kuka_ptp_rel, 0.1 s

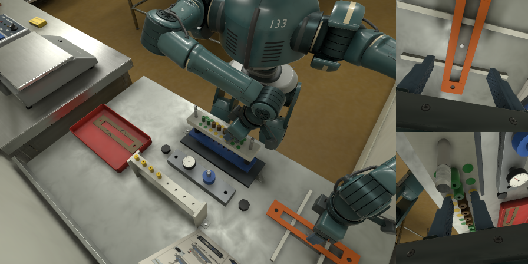R joints 108 -9 -108 86 -65 96 9, 349 36 153, -8 -42 -91, 98 -19 0, 27. L joints 106 59 -117 94 -82 75 -68, 479 340 102, 1 -2 -100, 98 -19 1, 79. Torso joints 364. Base. Camera 741 172 730, -49 -32 -81, -47 88 -6

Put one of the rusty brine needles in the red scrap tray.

R: GRIP(0.0)
